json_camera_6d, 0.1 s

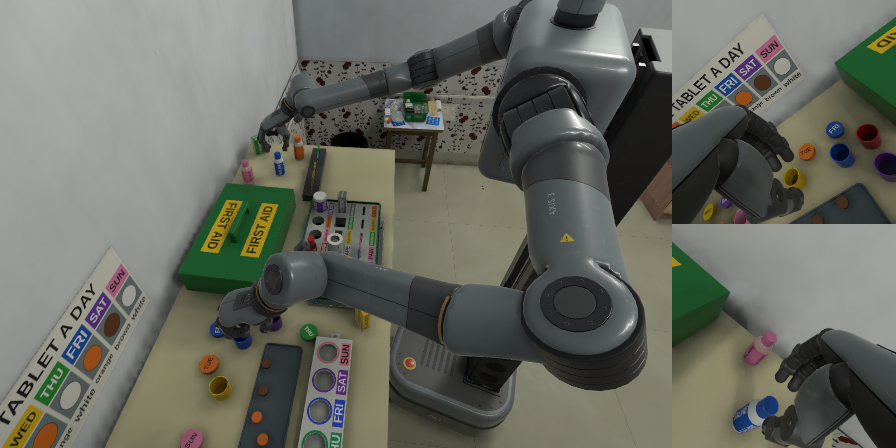R -198 -255 1235, 2 69 73, -100 -4 7, 39, tips 17 19 124, 26 75 125, 6 75 125, -13 41 67. L -160 192 704, 3 69 73, 100 5 -8, 29, tips 17 -24 124, 26 -70 125, 6 -69 125, -13 -40 66. Base. Camera 833, -2 -69 -73
{"right": {"position": [-0.198, -0.255, 1.235], "rotation": [-0.082, 0.727, -0.682, -0.996, -0.045, 0.072], "gripper": 0.039, "thumb": [0.017, 0.019, 0.124], "index": [0.026, 0.075, 0.125], "middle": [0.006, 0.075, 0.125], "ring": [-0.013, 0.041, 0.067]}, "left": {"position": [-0.160, 0.192, 0.704], "rotation": [0.094, -0.726, 0.681, 0.995, 0.050, -0.083], "gripper": 0.029, "thumb": [0.017, -0.024, 0.124], "index": [0.026, -0.070, 0.125], "middle": [0.006, -0.069, 0.125], "ring": [-0.013, -0.040, 0.066]}, "base": [0.000, 0.000, 0.000]}

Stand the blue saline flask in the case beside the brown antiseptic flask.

{"right": {"position": [-0.198, -0.247, 1.242], "rotation": [-0.082, 0.727, -0.682, -0.996, -0.045, 0.072], "gripper": 0.030, "thumb": [0.017, 0.024, 0.124], "index": [0.026, 0.070, 0.125], "middle": [0.006, 0.070, 0.125], "ring": [-0.013, 0.041, 0.067]}, "left": {"position": [-0.159, 0.192, 0.704], "rotation": [0.095, -0.727, 0.680, 0.995, 0.051, -0.085], "gripper": 0.029, "thumb": [0.017, -0.024, 0.124], "index": [0.026, -0.070, 0.125], "middle": [0.006, -0.069, 0.125], "ring": [-0.013, -0.040, 0.066]}, "base": [0.000, 0.000, 0.000]}
